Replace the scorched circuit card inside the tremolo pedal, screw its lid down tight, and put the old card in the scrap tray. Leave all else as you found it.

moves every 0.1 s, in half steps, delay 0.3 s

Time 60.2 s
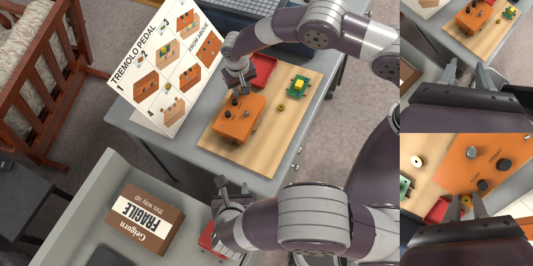C562 R484751407500600500404500473029e534652383 L477727320500573568600500500044e512625275

R503498499499618502500
R502498501500618500500
R502498501500616500500
R501500498500608500470
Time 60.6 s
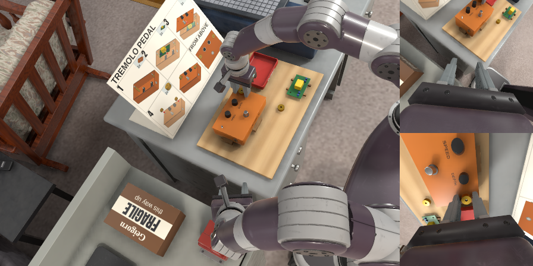C562 R484751407501600500418501558029e534652383 L477727320500573568600500500044e512625275

R501498498500568500500
hold
hold
R503498499500492500500
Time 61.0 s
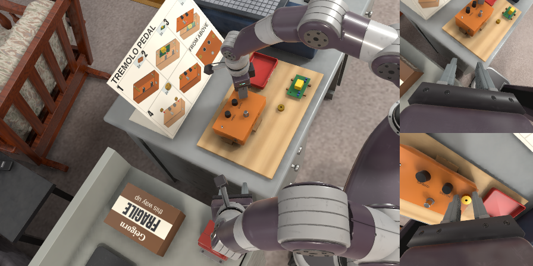C562 R484751407500600500491500600021e534652383 L477727320500573568600500500044e512625275

R503498499502450501500
R503498499502406501500
R503498499500386500500
R503498499500382500500
